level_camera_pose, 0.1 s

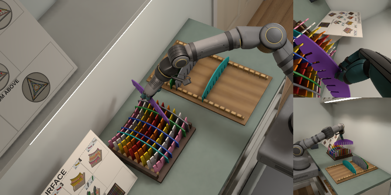R -156 1224 818, -23 95 22, -78 -5 -63, 0, tips 13 34 104, 17 46 105, 4 46 105. Base. Camera 1453, -11 83 55, 99 14 0
R461806454477595522422495437000t500500500i500500500m500500500 B500500500

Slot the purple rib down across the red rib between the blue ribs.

R459806444473595517434495425000t501510496i500494498m500497498
